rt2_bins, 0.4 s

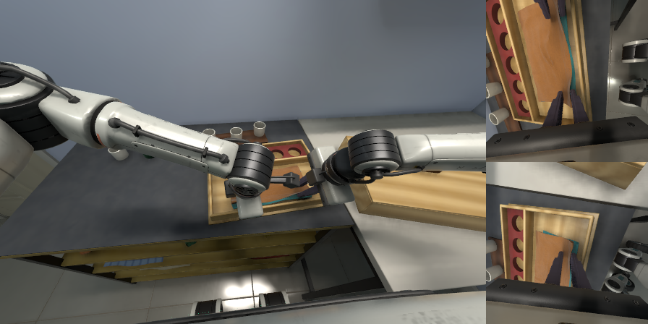R 404 -213 42, 34 9 -94, -94 -6 -34, 19. L 393 -29 42, 35 2 -94, -94 -7 -35, 19. Base. Camera 150 -8 471, 67 -6 -74, -9 -100 0

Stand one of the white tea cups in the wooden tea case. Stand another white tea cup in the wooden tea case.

0 134 130 179 127 128 131 217 133 131 180 128 130 130 217 128 128 128
